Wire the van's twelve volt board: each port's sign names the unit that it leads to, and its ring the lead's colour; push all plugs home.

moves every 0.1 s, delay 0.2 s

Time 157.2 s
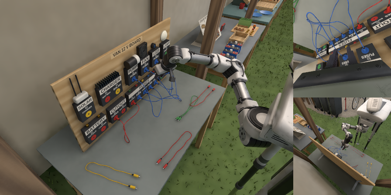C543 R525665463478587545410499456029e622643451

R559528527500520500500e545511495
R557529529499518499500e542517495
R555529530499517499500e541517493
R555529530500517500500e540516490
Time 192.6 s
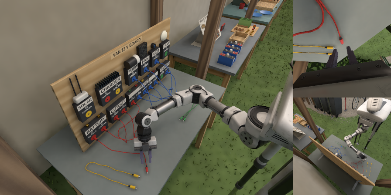C543 R499730363504587450600500509029e572682442

R501518496e499506498
R500514498500499500471e500505499
R500509499
hold
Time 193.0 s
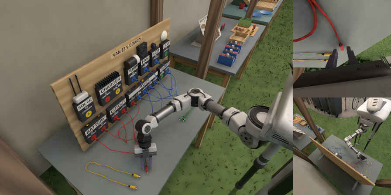C543 R500738361505587450600500510029e571685440

R500500500
hold
hold
R500498500500501500500
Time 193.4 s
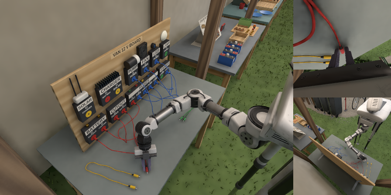C543 R500740361506587450599500510012e571686440

R499487500500503500500
R499474501500507500500
R497469502500514500500
R495472504500522500500e513481511
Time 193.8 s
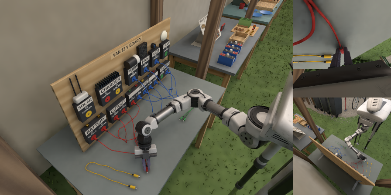C543 R499736361504587450600500507012e572683441

R493479507500527500500
R492486509500529500500
R491488510500529500500
R491486511500529500500e511480507
